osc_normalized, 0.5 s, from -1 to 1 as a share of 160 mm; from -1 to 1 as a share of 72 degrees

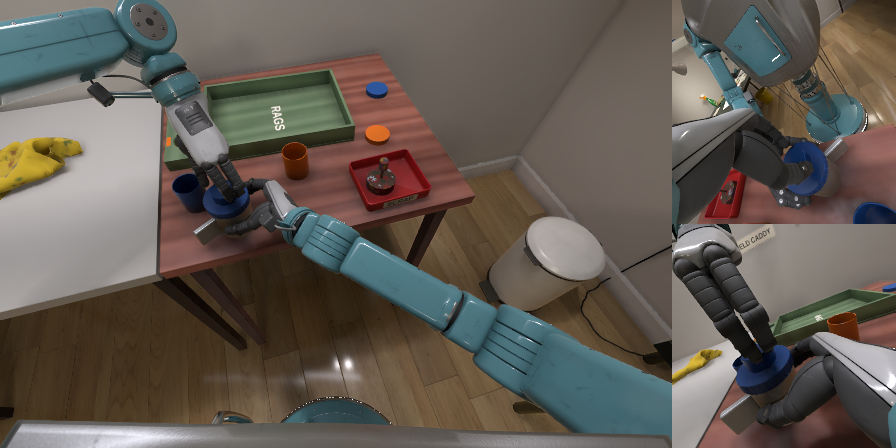R 493 192 46, 2 90 -43, 100 -2 0, 73, tips 16 3 124, 21 91 126, 4 92 125. L 493 200 119, 0 0 -100, 73 68 0, 36, tips 33 -22 123, 18 -75 125, 3 -70 124. Camera 161 2 512, 55 1 -84, 2 -100 0

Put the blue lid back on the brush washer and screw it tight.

[-0.019, -0.364, 0.179, 0.000, 0.000, 0.000, -0.93, -0.008, -0.025, 0.002, 0.001, 0.017, -0.001, -0.001, 0.027, 0.001, -0.001, 0.001, 0.321, 0.000, -0.002, 0.000, -0.22, -0.068, 0.028, 0.000, 0.010, -0.021, 0.001, 0.004, -0.036, 0.007]
